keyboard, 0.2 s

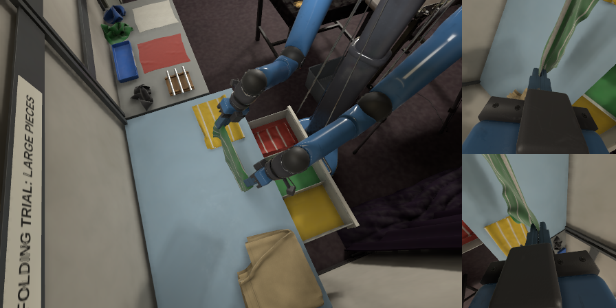R -66 701 434, -52 84 -13, -79 -54 -29, 6. L 36 762 228, -56 83 -3, 64 46 62, 4. Base. Camera 1826, -4 91 41, 100 4 0

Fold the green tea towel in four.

R> a8 f5 w4 l1 x6 L> a13 r11 s4 k5 e4 l2 z2
